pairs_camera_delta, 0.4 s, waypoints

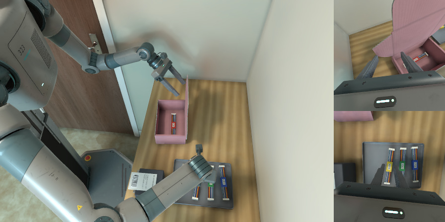R 135 291 973, 11 40 91, 97 16 -19, 34. L 68 -123 1188, 67 65 36, -40 72 -56, 84. Base. Camera 1794, -5 -62 -78

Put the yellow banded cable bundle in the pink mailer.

R: position x=+2 y=+27 z=+33 | L: position x=+0 y=+0 z=+0 rotation rx=-0.1 ry=+0.0 rz=+0.0 | base forward=+0 left=+0 turn_left=+0.0
